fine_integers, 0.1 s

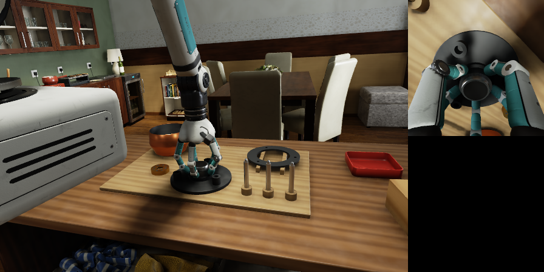R 581 82 48, 0 0 -100, 7 100 0, 56, tips 0 -36 147, 34 -11 146, 21 29 146, -21 29 146, -35 -11 145. Base. Camera -24 -320 393, 80 50 -32, 51 -86 -7
58082,8167,4804,1140,31386,-30,5580,0,-3638,14693,3424,-1085,14556,2058,2885,14628,-2101,2910,14585,-3479,-1100,14537,0,0,0

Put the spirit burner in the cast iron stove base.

58081,8171,4787,1138,31387,-24,6163,0,-4038,14693,3701,-1180,14555,2246,3078,14652,-2290,3098,14614,-3758,-1196,14535,-16,5,0
